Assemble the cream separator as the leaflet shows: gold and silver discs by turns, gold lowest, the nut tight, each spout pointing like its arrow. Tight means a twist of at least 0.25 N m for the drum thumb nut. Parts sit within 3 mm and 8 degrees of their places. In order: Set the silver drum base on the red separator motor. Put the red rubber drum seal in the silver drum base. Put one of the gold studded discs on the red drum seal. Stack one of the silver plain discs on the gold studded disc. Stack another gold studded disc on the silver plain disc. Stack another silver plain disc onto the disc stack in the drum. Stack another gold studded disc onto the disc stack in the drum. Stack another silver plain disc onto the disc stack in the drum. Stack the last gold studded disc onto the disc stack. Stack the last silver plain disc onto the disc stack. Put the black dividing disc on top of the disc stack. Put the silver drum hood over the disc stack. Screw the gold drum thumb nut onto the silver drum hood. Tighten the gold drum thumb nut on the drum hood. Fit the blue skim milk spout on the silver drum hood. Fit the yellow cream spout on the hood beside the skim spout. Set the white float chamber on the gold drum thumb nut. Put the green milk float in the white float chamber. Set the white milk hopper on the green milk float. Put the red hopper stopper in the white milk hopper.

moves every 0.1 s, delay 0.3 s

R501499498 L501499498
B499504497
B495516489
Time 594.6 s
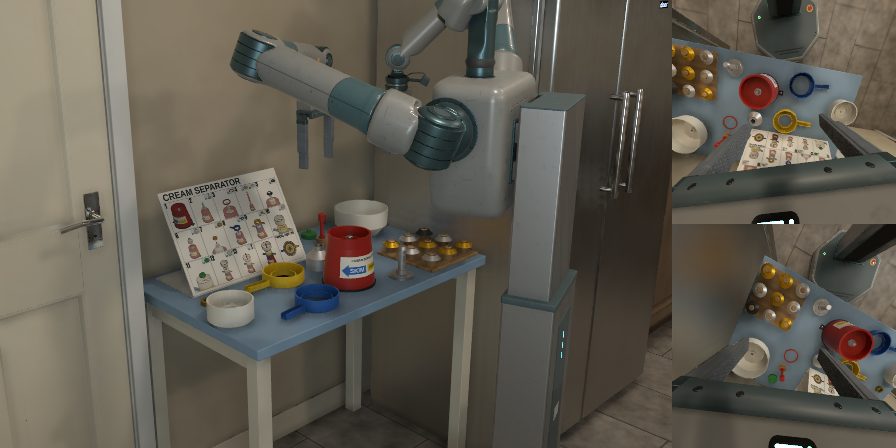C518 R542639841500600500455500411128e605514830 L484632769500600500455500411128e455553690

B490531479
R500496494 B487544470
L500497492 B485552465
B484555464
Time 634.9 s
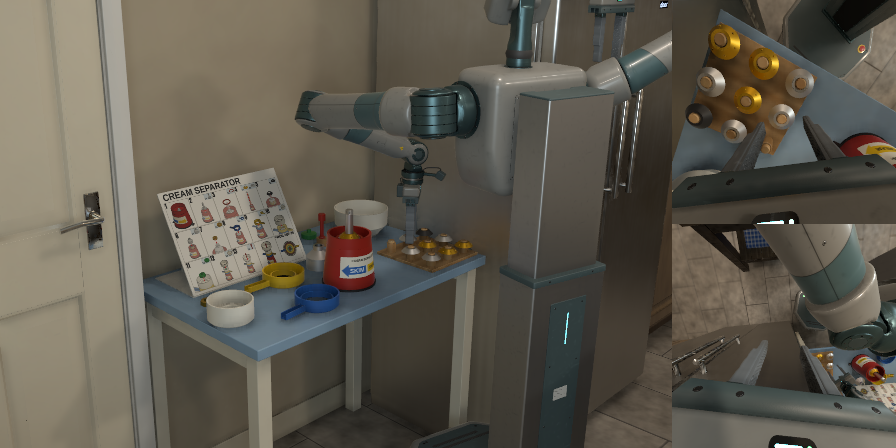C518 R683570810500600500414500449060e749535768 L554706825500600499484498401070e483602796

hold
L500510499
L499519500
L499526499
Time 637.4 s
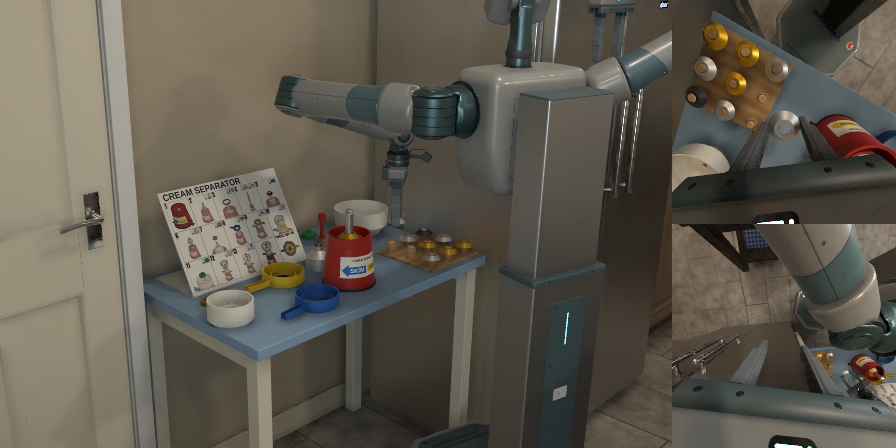C518 R683570810500600500414500449060e749535768 L540687814500600500483500401057e470590784

L454459459
L453463458e473476424
L453472457e477483422
L455484458
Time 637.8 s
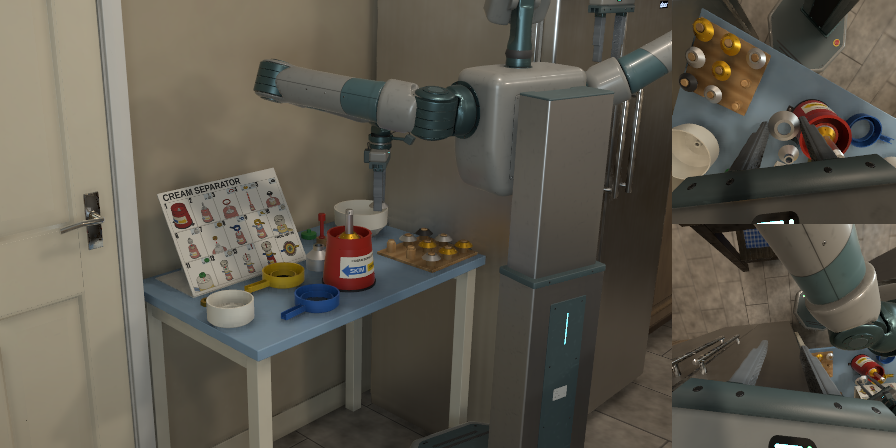C518 R683570810500600500414500449060e749535769 L526672802500600500483500401057e458577765

L465503467
L476517477
L487519488
hold
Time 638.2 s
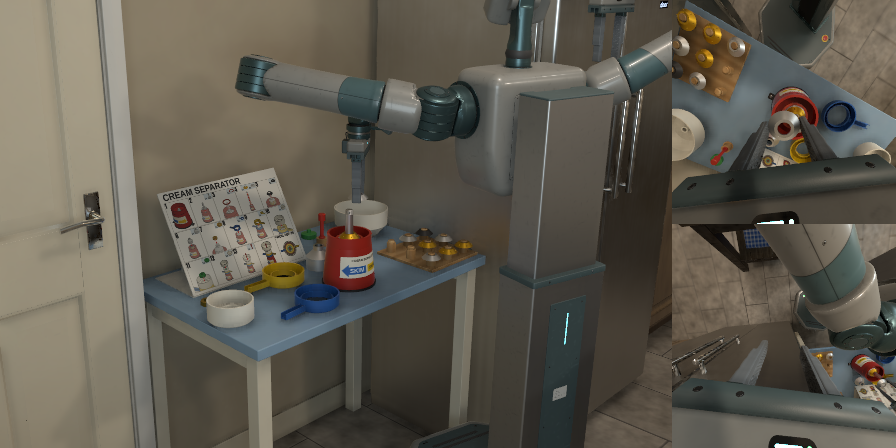C518 R683569809500600500414500449060e749535769 L511663788500600500483500401057e450571738

hold
L501500499
hold
hold
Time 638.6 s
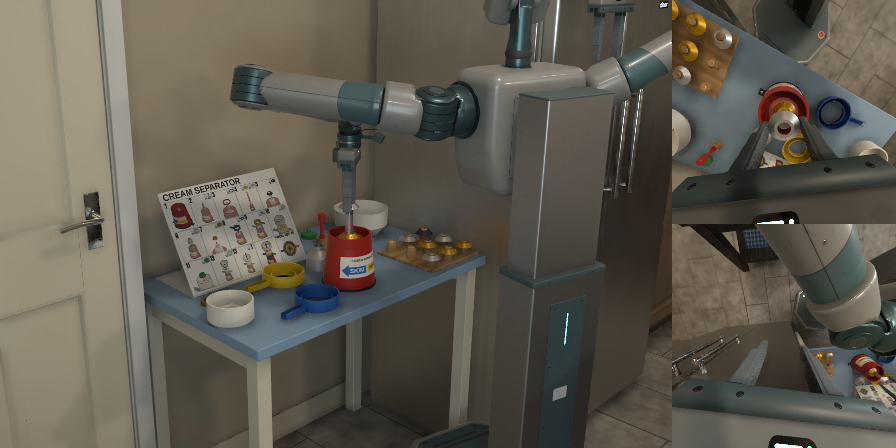C518 R682569810500600500414500449060e749535769 L506669784500600499483499401057e448576729

hold
hold
hold
L501499500
hold
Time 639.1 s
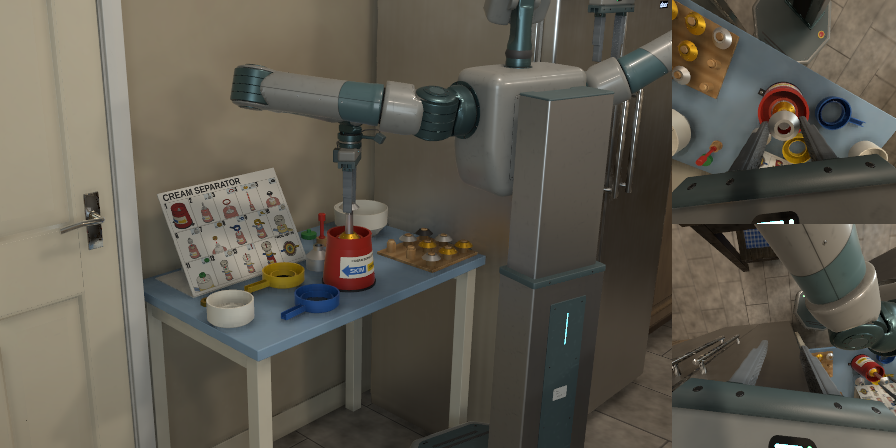C518 R682569809500600500414500449060e749535769 L506669784500600499483499401057e448576729

hold
hold
L500507499
L501515499
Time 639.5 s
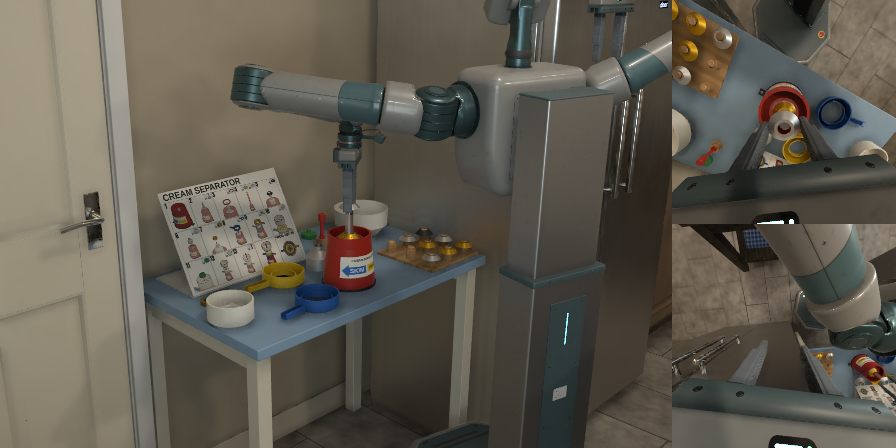C518 R682569810500600500414500449060e749535769 L506669784500600499483499401057e448576730

L501523498
L501528499e500516508
L500535499e500518509
L500538499
L500535499
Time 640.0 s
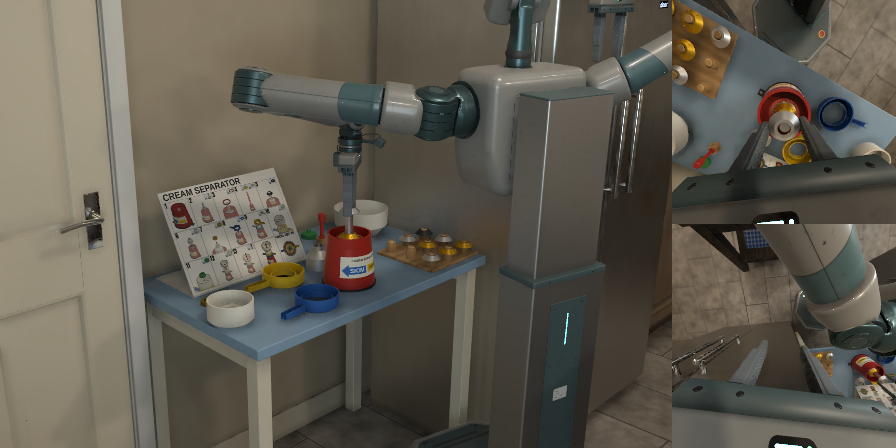C518 R682569810500600500414500449060e749535769 L507674784500600499483499401057e447580731

L501527499
L501516499
hold
hold
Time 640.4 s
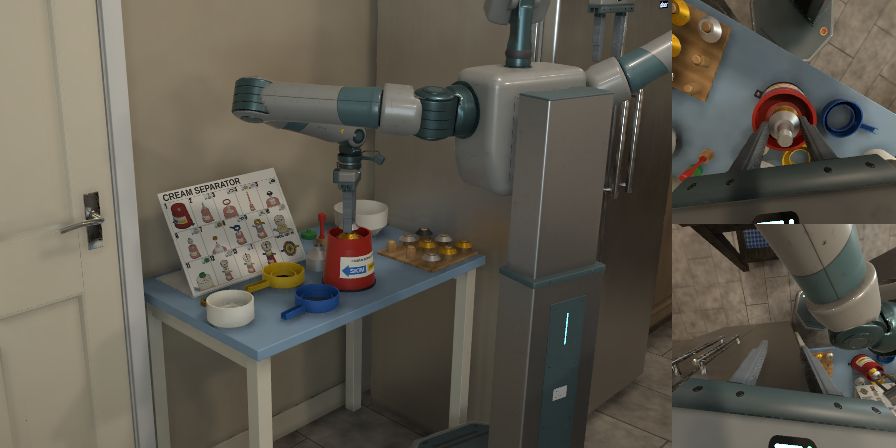C518 R682569810500600500414500449060e749535769 L506685784500600498483498401057e448585734

hold
hold
hold
L500499499500500500510
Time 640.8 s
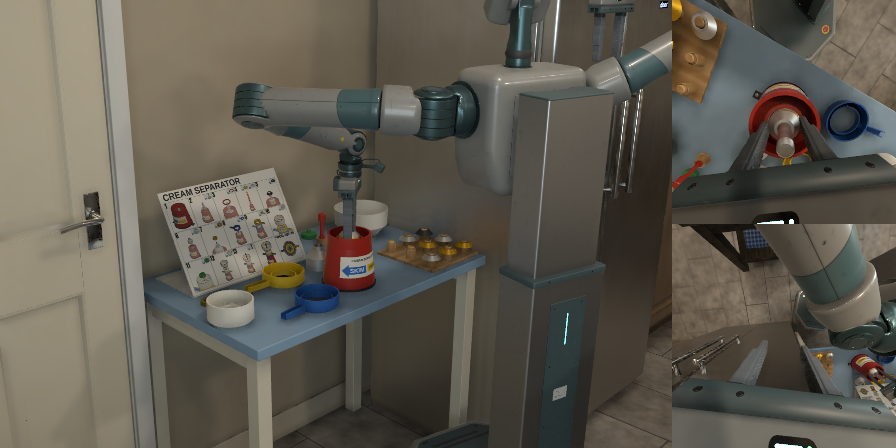C518 R683570809500600500414500449060e749535769 L507689784500600499483499401057e448588735

hold
hold
hold
L500494499
L500481499
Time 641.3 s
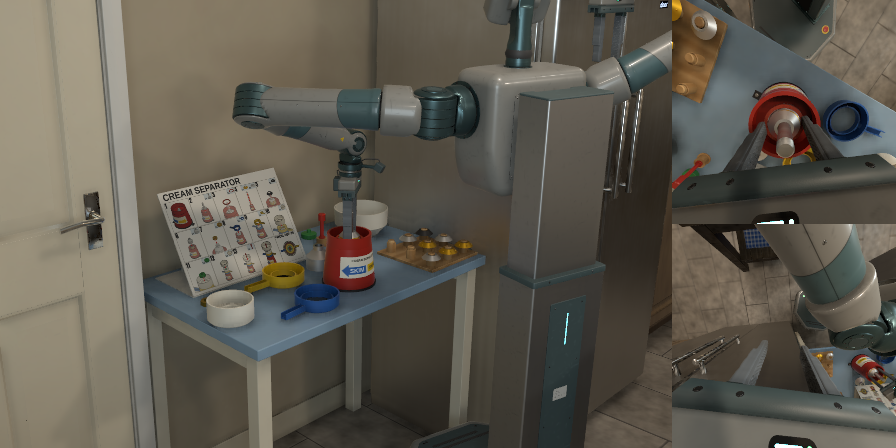C518 R682570810500600500414500449060e749535769 L507689784500600499483499401067e448588735

L501465500
L503449502e500468493
L510442507500500500503e503464503
L519444516e508462521
L531456526e513469543
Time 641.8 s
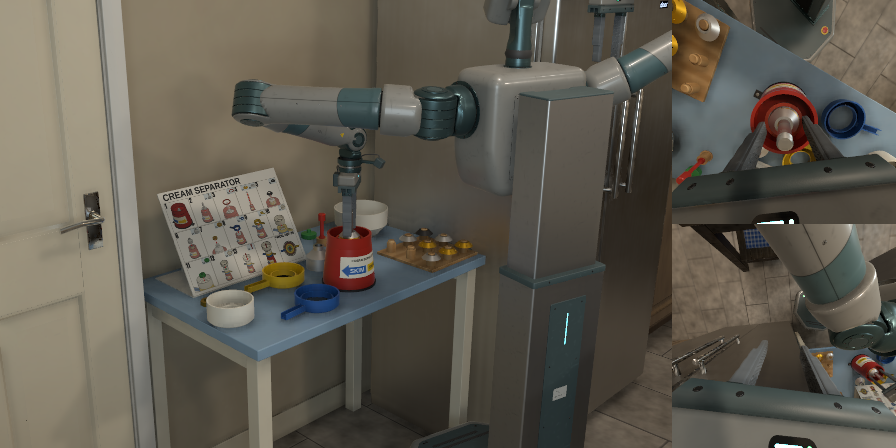C518 R682569810500600500414500449060e749535769 L506684784500600499484499401067e447585733

L541475536e519478563
L547495541e524491574
L549511543e528503577
L549521542e531512574
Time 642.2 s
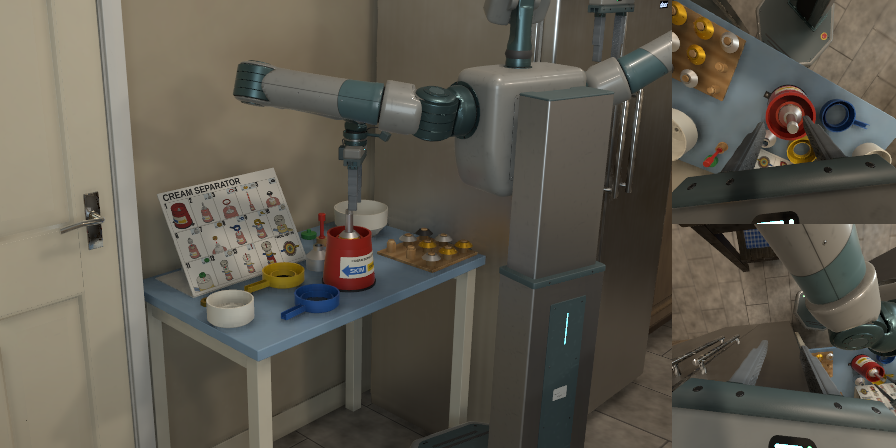C518 R682569809500600500414500449060e749535769 L512666789500600499483499401070e449573738

L547527541e534519569
L546532539e536524564
L544535538e537528558
L543538538e538531553
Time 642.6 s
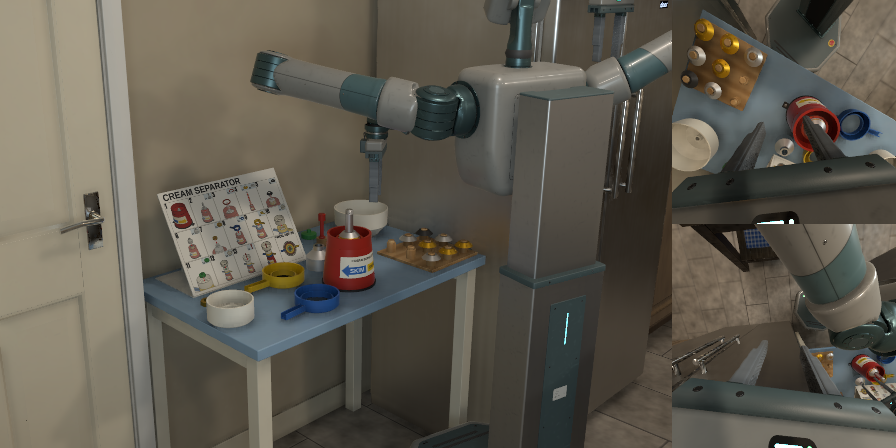C518 R683570810500600500414500449060e749535769 L529668805499600498484498401070e461573769

L542540537e537533547
L541541536e539534544
L541542535
L540543535
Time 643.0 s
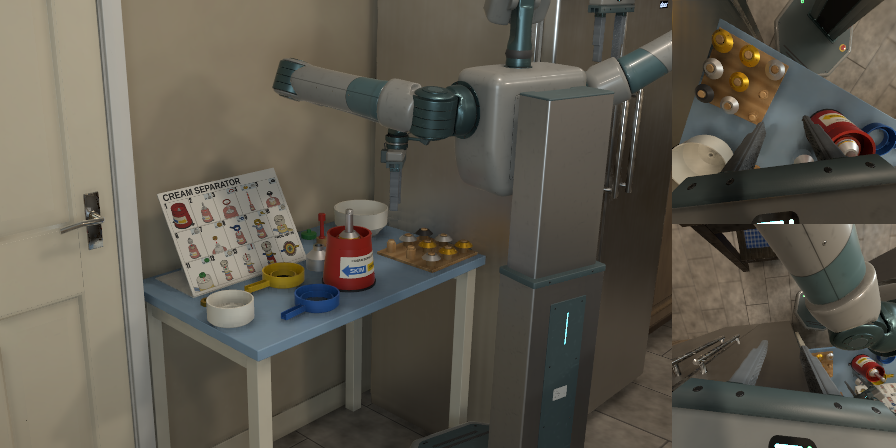C518 R683570810500600500414500449060e749535769 L542678816499600498484498401070e471580784

L539544535
L536542532
L531537528
L523528521
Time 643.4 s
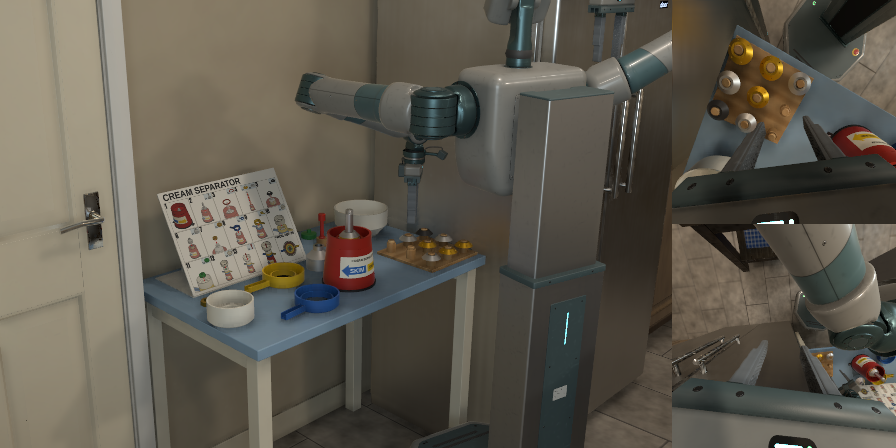C518 R683570810500600500414500449060e749535768 L556692829500600498484498401070e485592799

L513516512
hold
hold
hold
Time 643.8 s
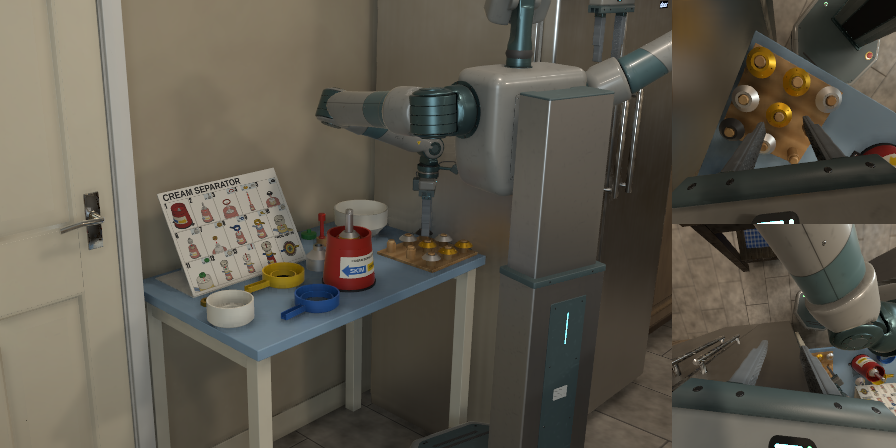C518 R683570810500600500414500449060e749535768 L568705839500600498484498401070e498603807

hold
hold
hold
hold
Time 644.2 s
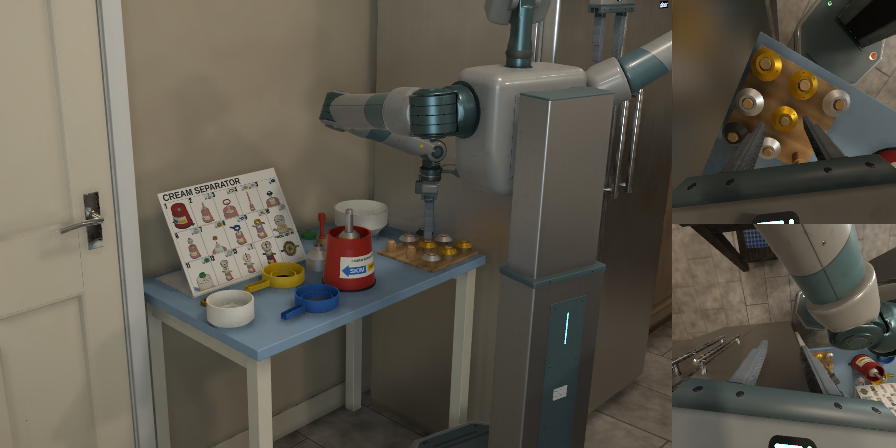C518 R683570810500600500414500449060e749535768 L569707840500600499484499401070e500605807

L499499498
hold
hold
hold
L499509499
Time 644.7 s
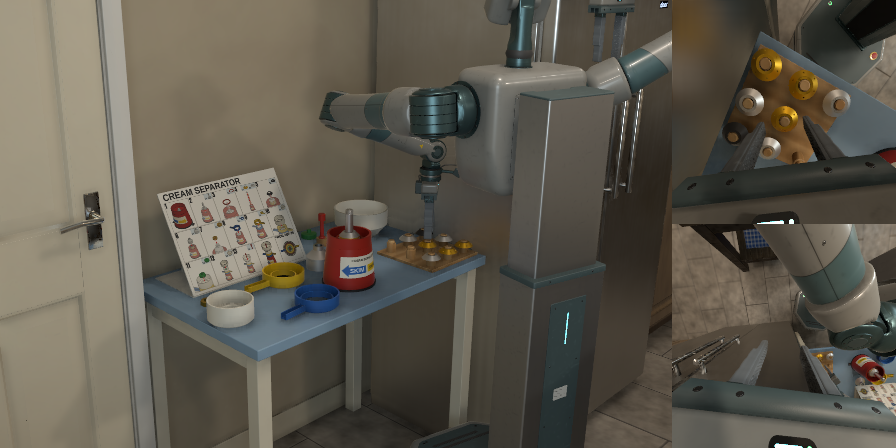C518 R683570810500600500414500449060e749535768 L569707840500600499484499401070e499605807

L499519498
L499526498
L499525499
L500517499
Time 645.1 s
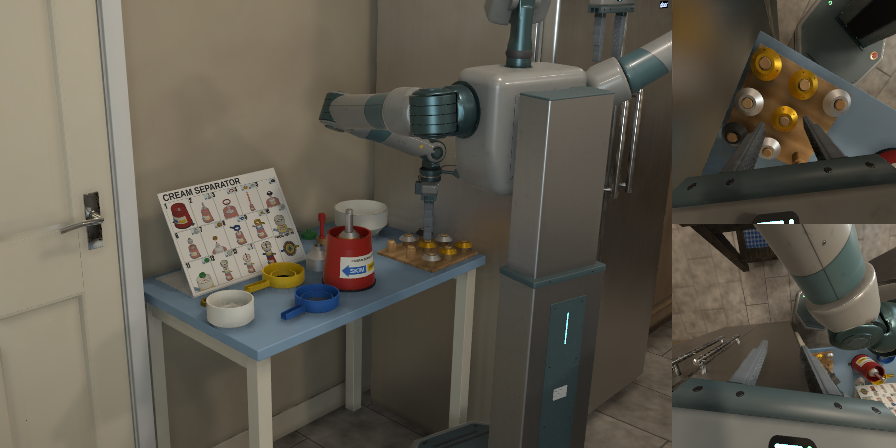C518 R683570810500600500414500449060e749535768 L569709840500600499484499401070e499605807

hold
L500502499
L500500499501500500483
hold
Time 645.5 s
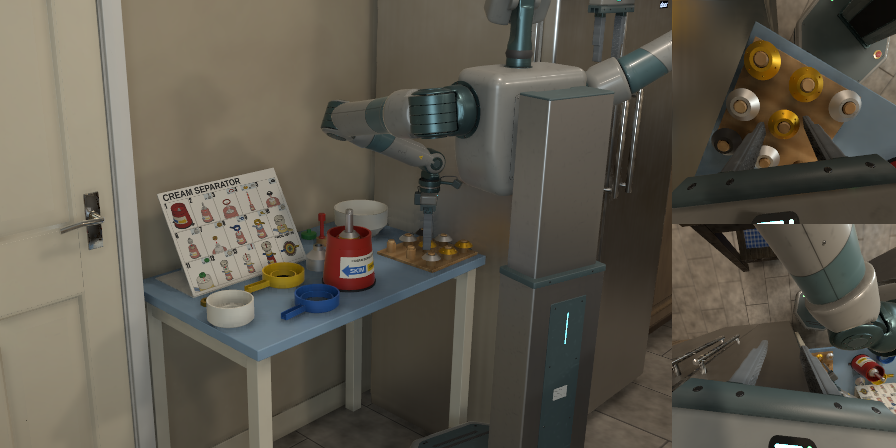C518 R683570810500600500414500449060e749535768 L569716840500600499484499401070e501611807

hold
L499499498
L499498498
L499491499
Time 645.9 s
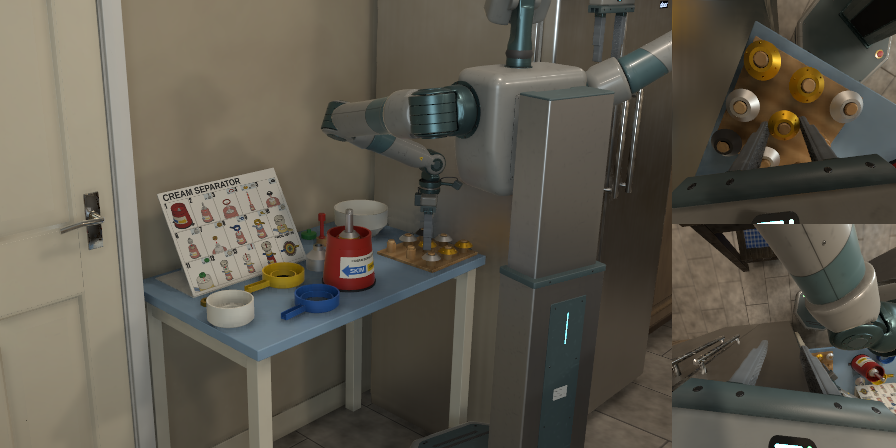C518 R683570810500600500414500449060e749535768 L569717840500600499484499401057e501611807

L499482498e498486502
L494470495e491475500
L488460489e484469496
L479455480
L471453472
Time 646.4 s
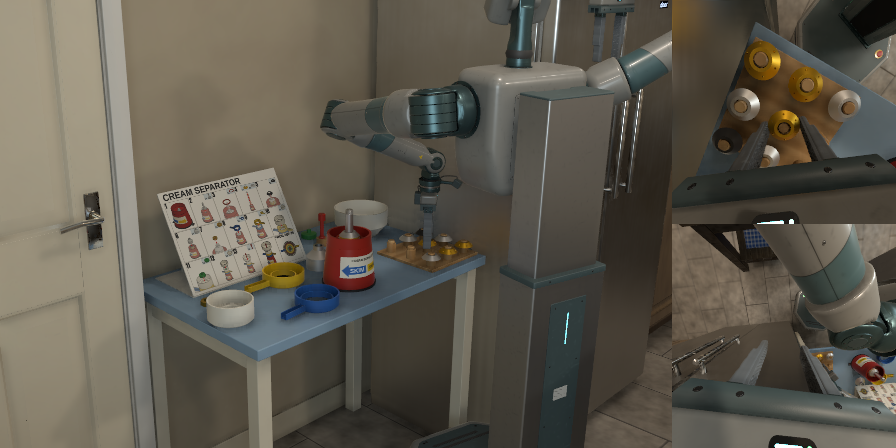C518 R683570810500600500414500449060e749535768 L568715840500600499484499401057e500610807

L464454466499500500500
L461455464
L460457463
L459459462
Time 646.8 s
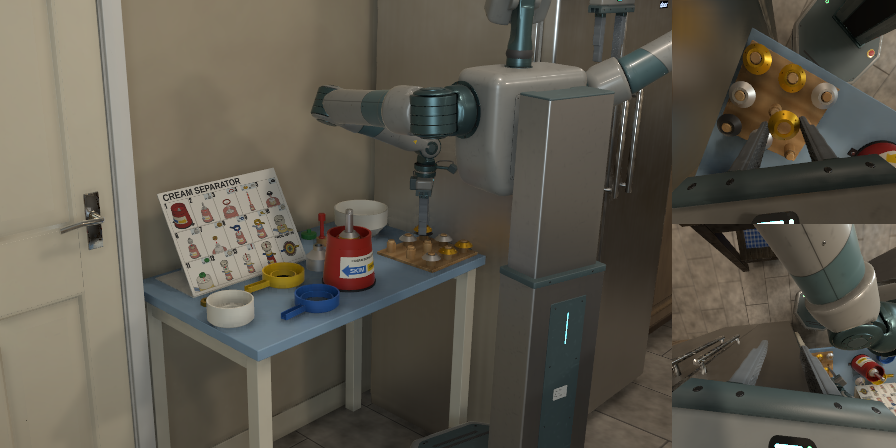C518 R683570810500600500414500449060e749535768 L563701835500600500484500401057e492599803

L458461461e460468457
L457463460e461466453
L457464460
L456465459
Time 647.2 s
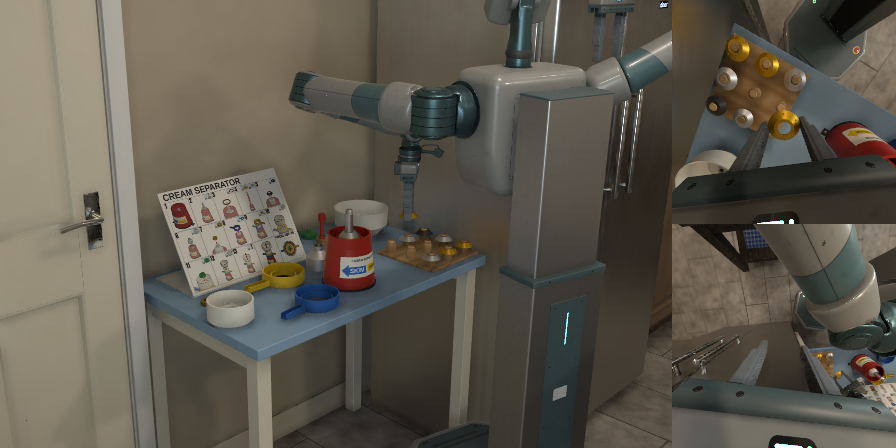C518 R683570810500600500414500449060e749535769 L550686823500600500483500401057e478587792

L455467459
L454469458
L454473457e470482430
L453477456e473485425
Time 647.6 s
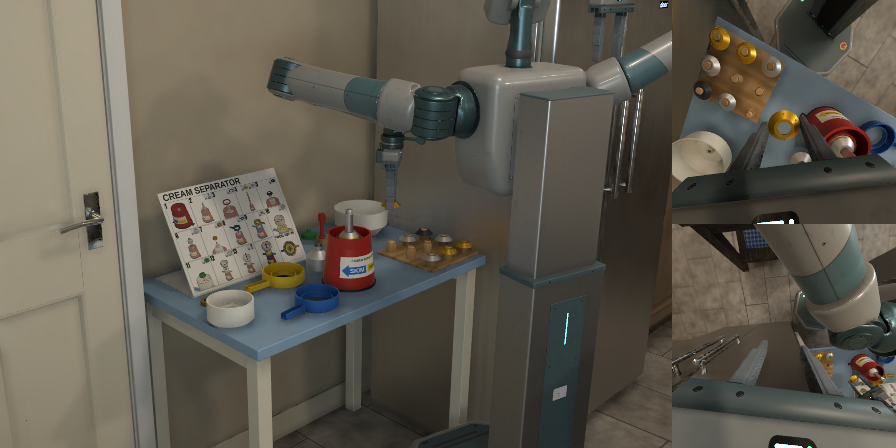C518 R683570810500600500414500449060e749535769 L535674810500600500483500401057e464577775

L453485456
L456494458
L465509467
L477519477
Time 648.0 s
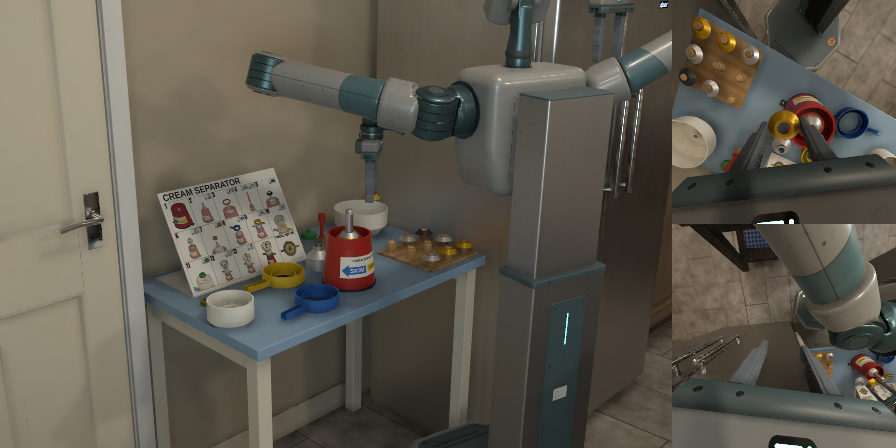C518 R683570810500600500414500449060e749535769 L520665797500600500483500401057e454571751

L488518488
hold
L499503499
hold
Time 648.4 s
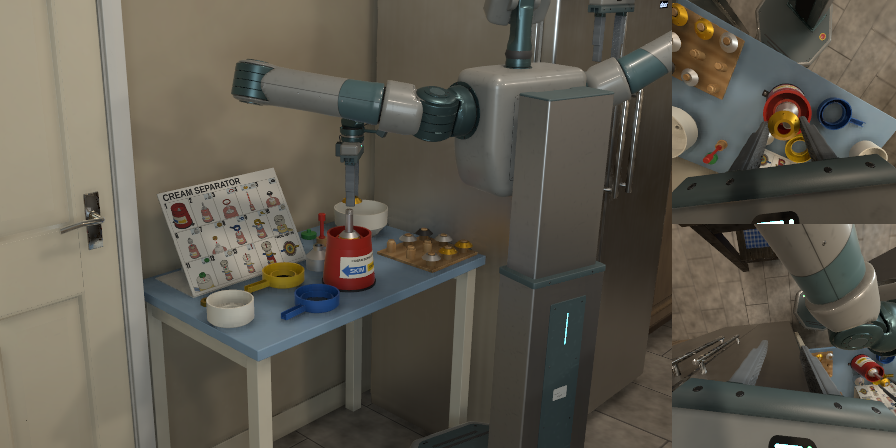C518 R682569809500600500414500449060e749535769 L507666785500600499483499401057e448574730

hold
hold
L501506499
L501514499
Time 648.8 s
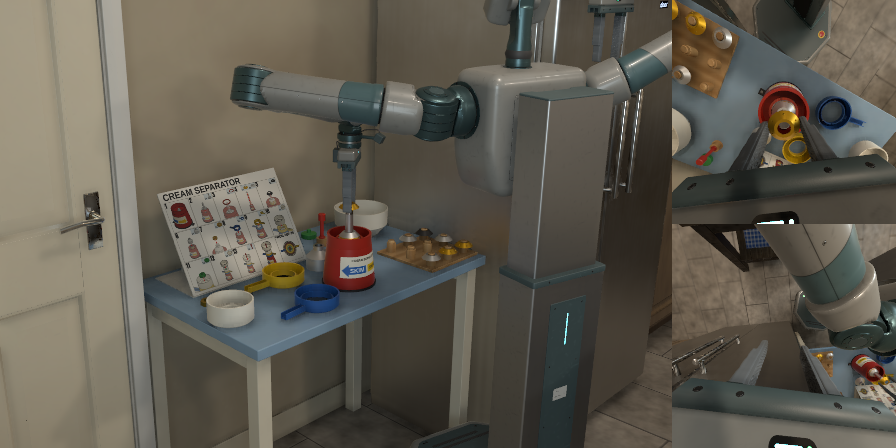C518 R683570810500600500414500449060e749535769 L506669784500600499483499401057e448576729

L501522499e499510506
L501527499
L501532499
L501536499
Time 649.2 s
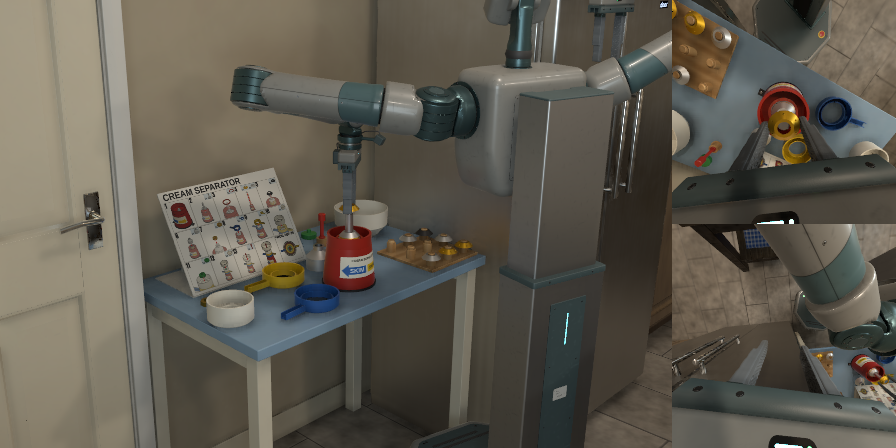C518 R682569809500600500414500449060e749535769 L506671784500600499484499401057e448577730

L501533499
L500526499
L500515499
hold
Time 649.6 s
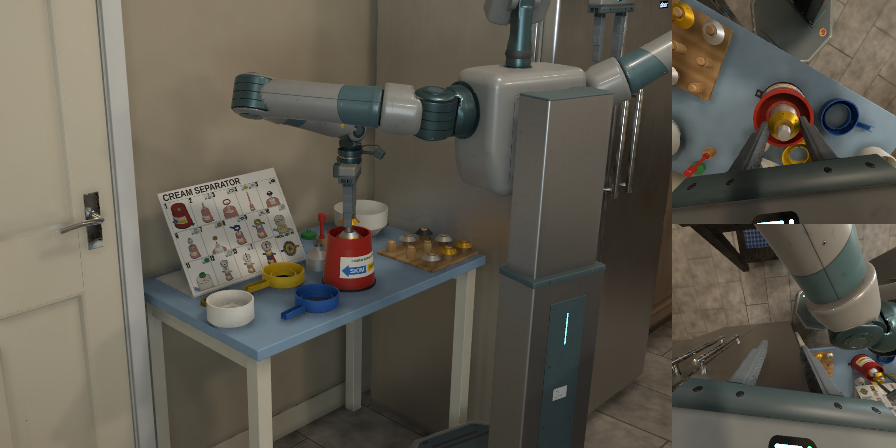C518 R683570810500600500414500449060e749535769 L506681784500600499483499401057e447583733

hold
hold
hold
hold
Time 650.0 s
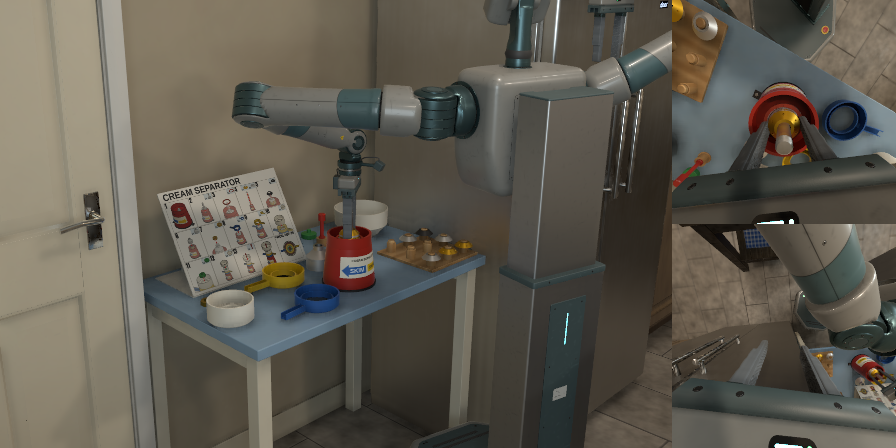C518 R682569810500600500414500449060e749535769 L506688784500600499483499401057e447587734

L500499499500500500510
hold
hold
hold
L501494499
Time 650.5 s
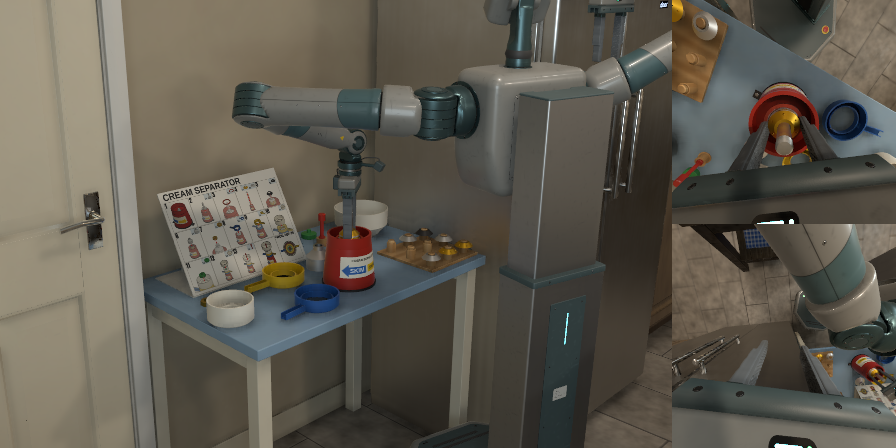C518 R682570810500600500414500449060e749535769 L506688784500600499483499401067e447587734

L501482499e500487498
L502466500500499500500e500476496
L506451502500497500500
L514446505500494500503
L528450511500490500500
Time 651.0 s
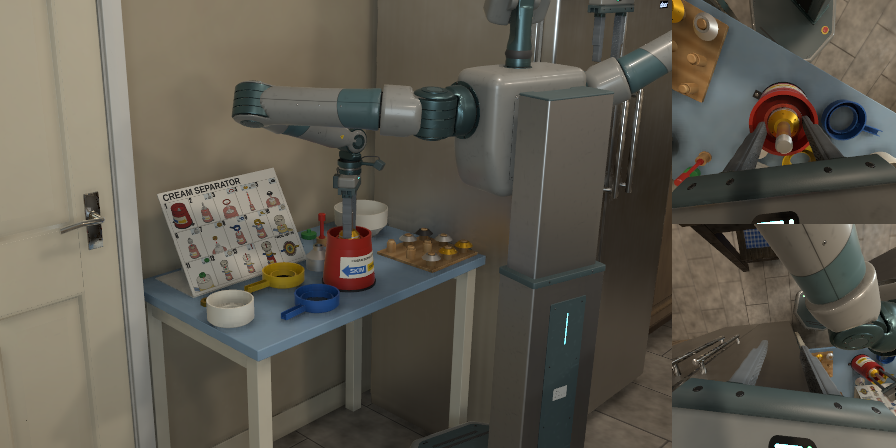C518 R682569810500600500414500449060e749535769 L506686784500600499484499401067e447586733

L542464517500488500500e514474549
L553482523499487500500e520483569
L558499525499488500500e528495580
L559513526500489500500e532508581
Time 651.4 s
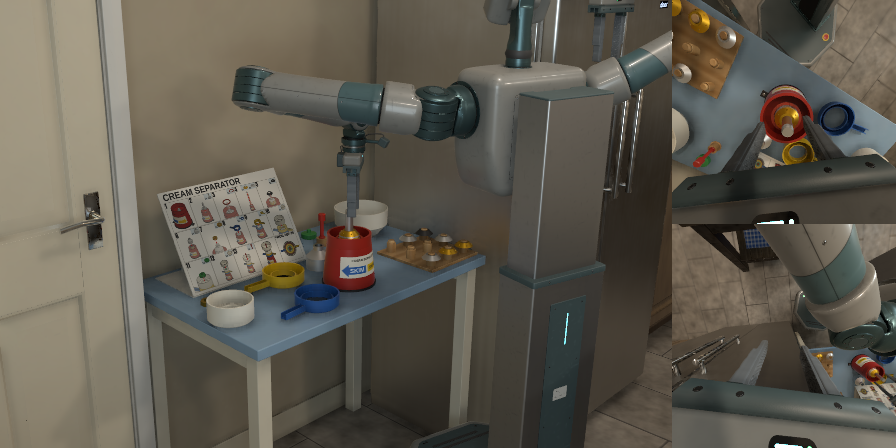C518 R682569809500600500414500449060e749535769 L510670786500600500489500401070e448576735

L558522524500490499500e535519576
L556528523501490499500e538526571
L554533522501490499500e538532564
L552537521501491499500e540537558
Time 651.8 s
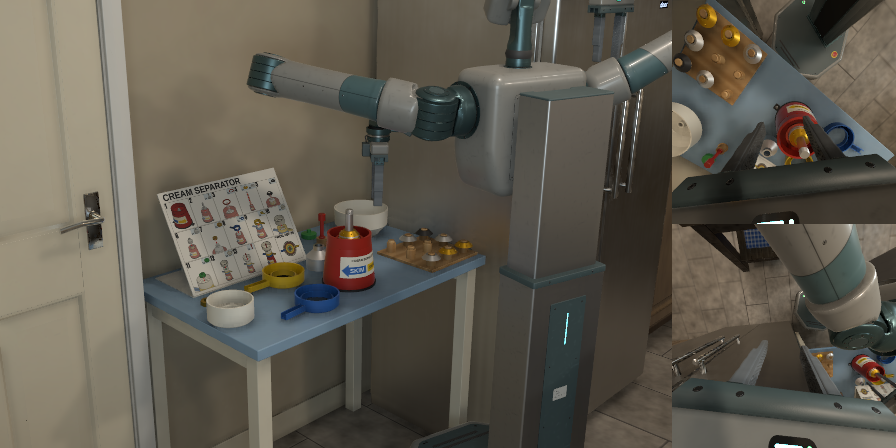C518 R683570810500600500414500449060e749535769 L528667794499600499504499400070e457573760

L550540521501491499500e540540552
L547543520501491499500
L544547518501490500500
L540550517501489500500
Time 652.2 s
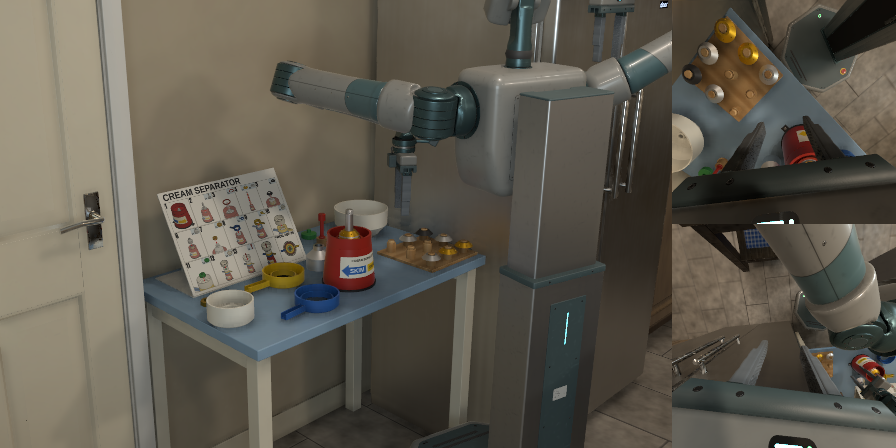C518 R683570810500600500414500449060e749535769 L547678802500600499515499401070e470582783

L533550514501489500500
L524547510501491499500e525541513
L514537505501494499500e516530506
L506522502e509518502
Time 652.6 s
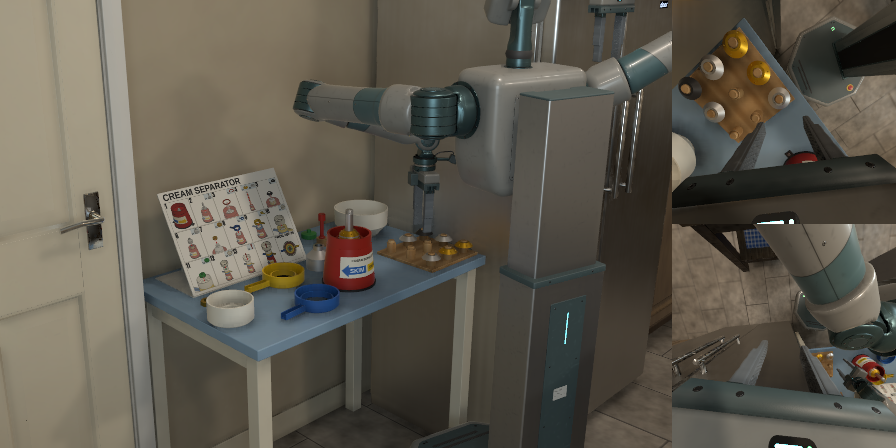C518 R683570810500600500414500449060e749535769 L562693809499600498527498404070e483597797

L502509500
hold
hold
hold
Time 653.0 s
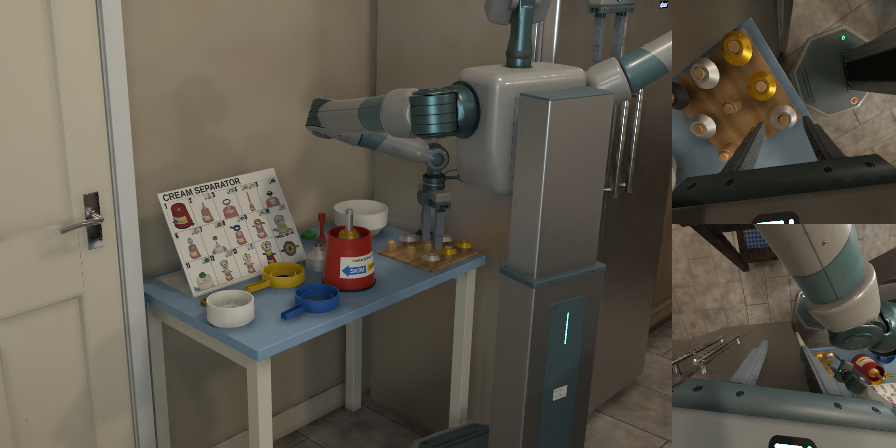C518 R683570810500600500414500449060e749535768 L568706812500600498535499406070e490609800

L499509499
L499519499
L499526498
L499525499
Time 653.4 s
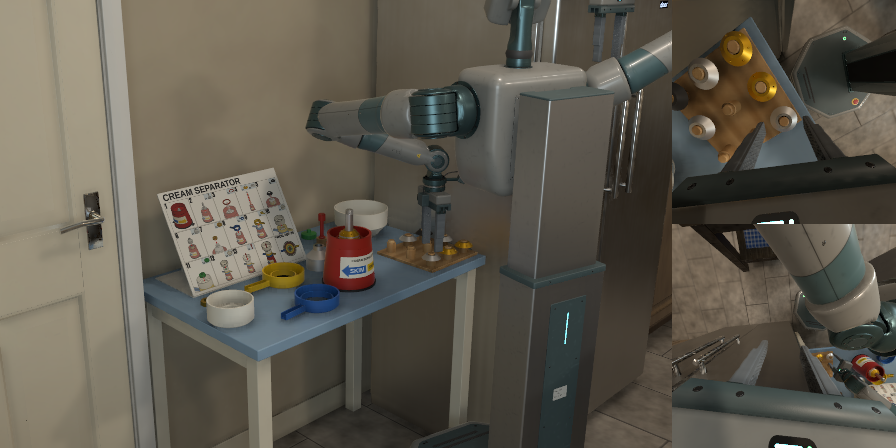C518 R683570810500600500414500449060e749535769 L569707812500600499535499406070e490610800

L499517499
hold
hold
L500500499500500500483
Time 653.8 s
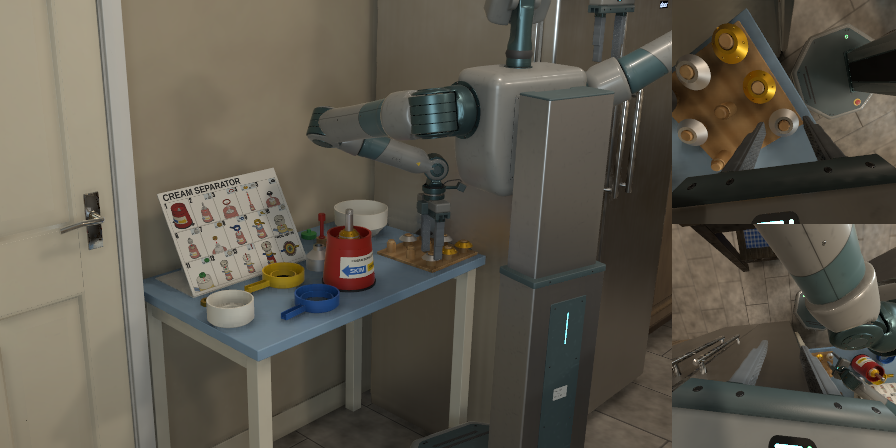C518 R683570810500600500414500449060e749535769 L568714812500600499535499406070e491615799

hold
hold
hold
L500498499
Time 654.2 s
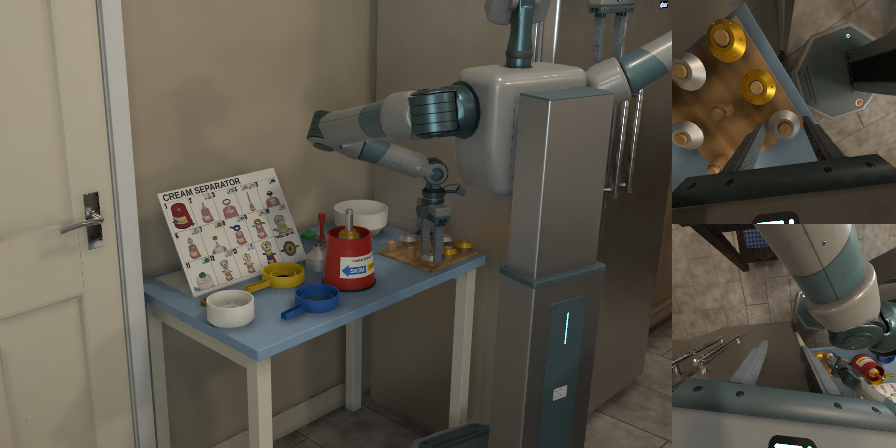C518 R683570810500600500414500449060e749535769 L568717812500600499535499406068e491617799

L500490498
L499479498
L493464496e490473500
L486452493e483463496
L475444488e473454488
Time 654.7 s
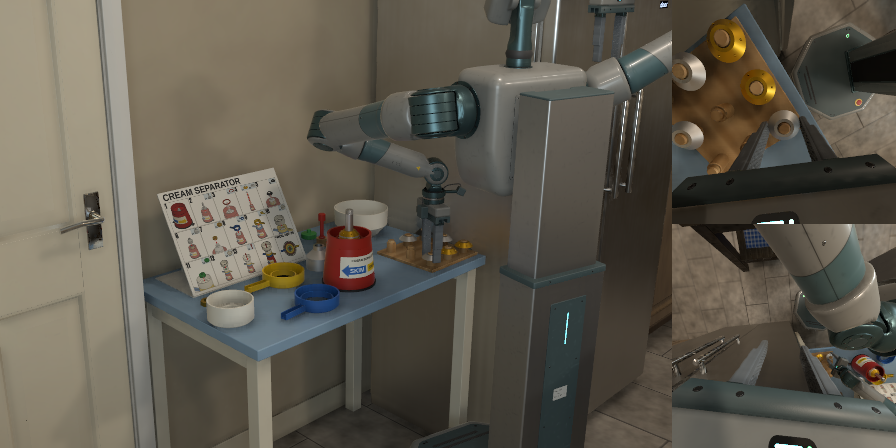C518 R683570810500600500414500449060e749535769 L569715812500600499535499406057e491615799

L465443483500500500500e464450478
L456445480
L452449477
L449452475
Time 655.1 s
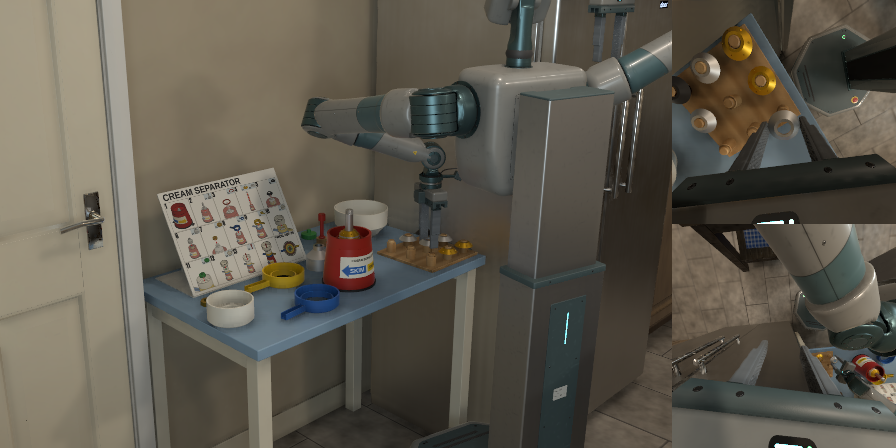C518 R683570810500600500414500449060e749535769 L563700810500600499535499406057e483601796

L447455474
L445458474e458460437
L443460473e462463431
L442463472e464467424
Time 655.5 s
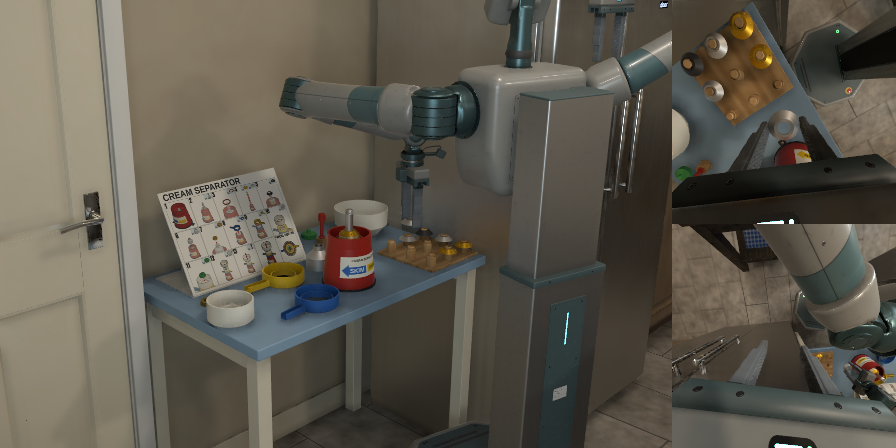C518 R683570810500600500414500449060e749535769 L549685803501600500535500406057e471590785

L440467471e467475417
L439475471e472484414
L440484471e478494416
L451500477e485504435
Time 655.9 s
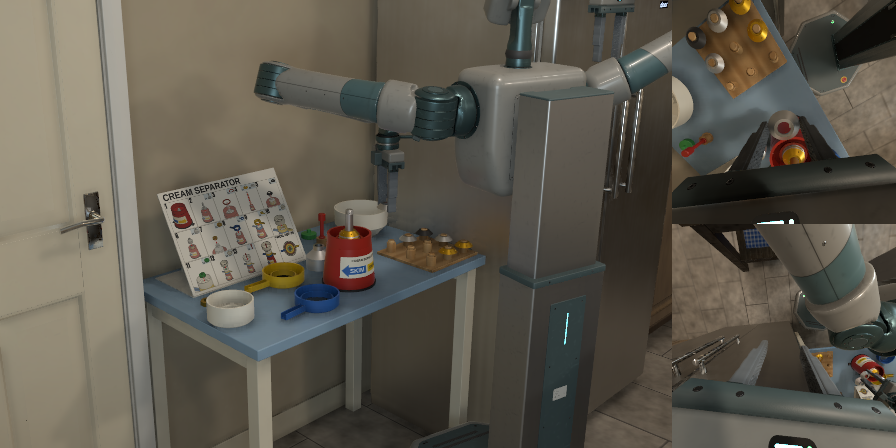C518 R683570810500600500414500449060e749535769 L531671795501600500535499406057e457577762

L465513483
L481515491
L492509496
hold
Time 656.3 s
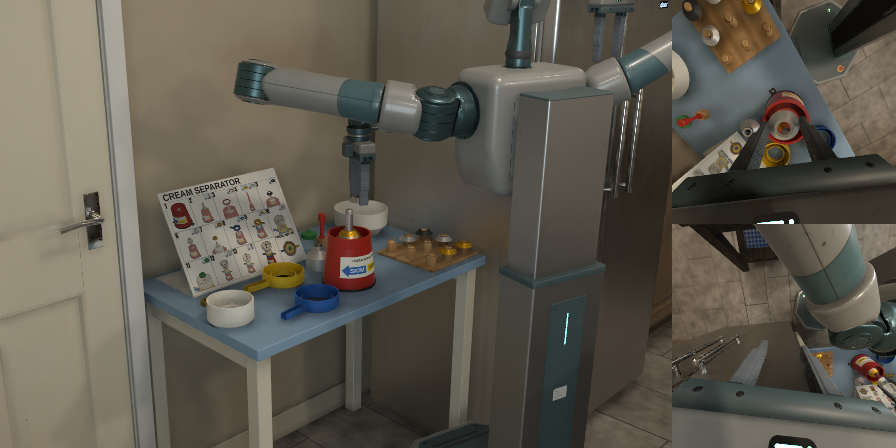C518 R682569809500600500414500449060e749535769 L510665785501600500535499406057e448575730

hold
hold
hold
hold
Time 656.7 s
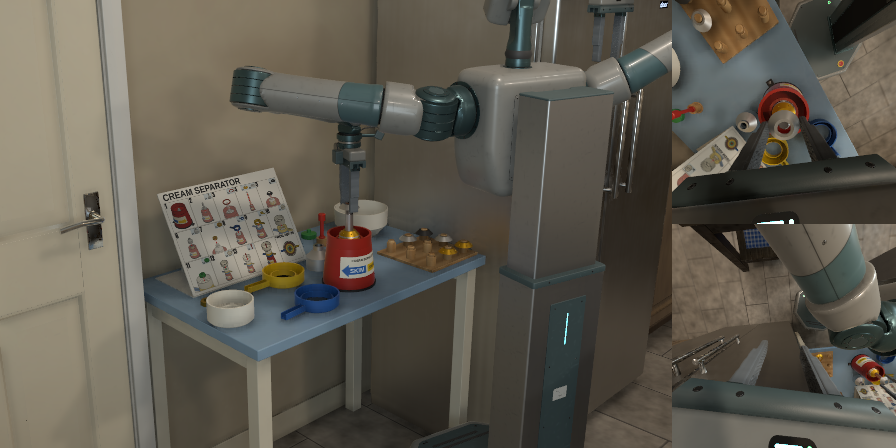C518 R682569810500600500414500449060e749535769 L506669784501600499535499406057e447577728

hold
L501499500
hold
L501499500
hold
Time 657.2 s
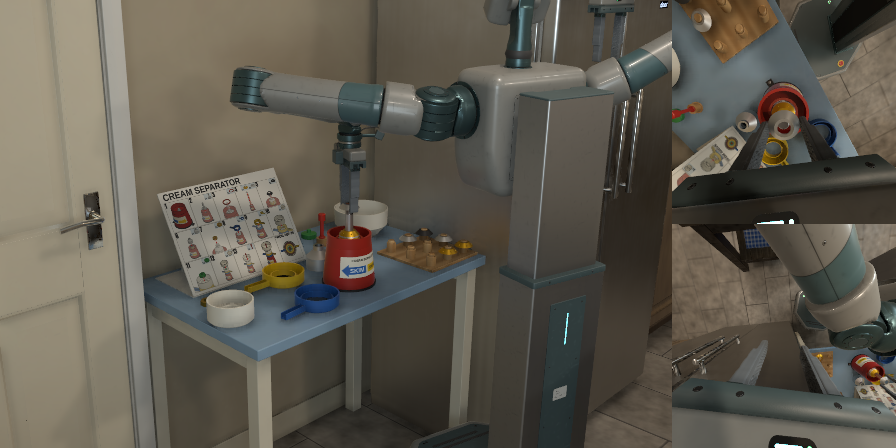C518 R682569810500600500414500449060e749535769 L506669784500600499535499406057e447577728

hold
L500507499
L500514499
L500521499
L501525499
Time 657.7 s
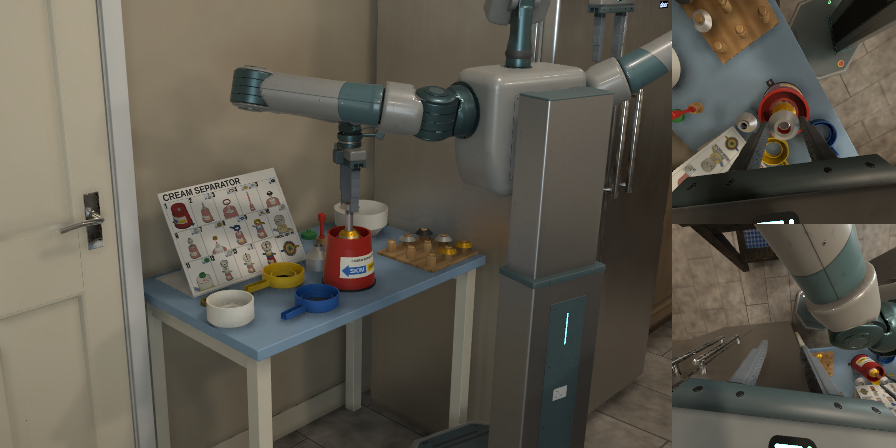C518 R682569810500600500414500449060e749535769 L506669784500600499535499406057e447577729

L501530499
L501534499e501518510
L500531499
L500524499
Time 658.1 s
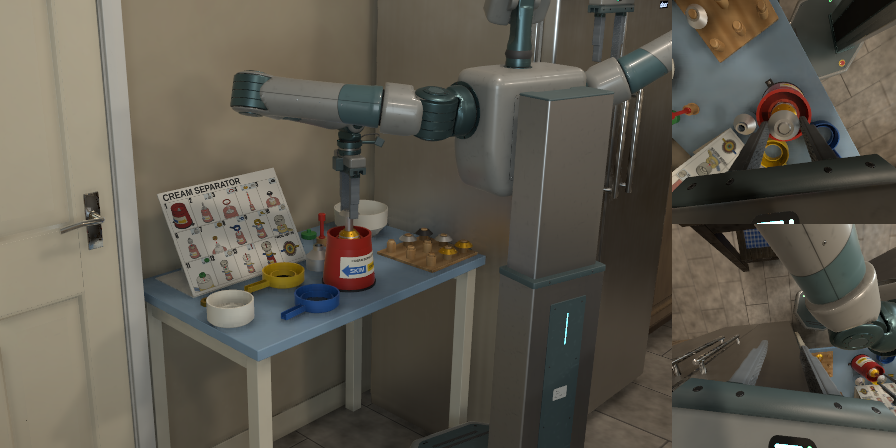C518 R682569810500600500414500449060e749535769 L506675784500600499535499406057e447580730

L500514499
hold
hold
hold
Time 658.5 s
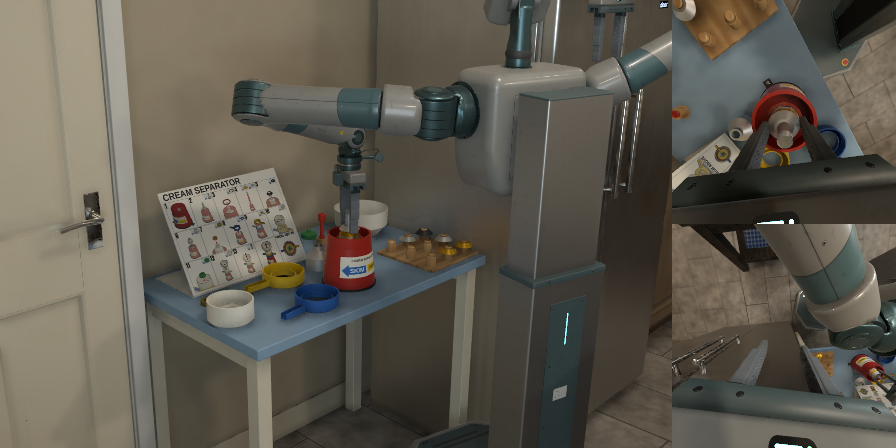C518 R682570810500600500414500449060e749535769 L506685784500600499535499406057e447586733

hold
L501499499500500500510
hold
hold
hold
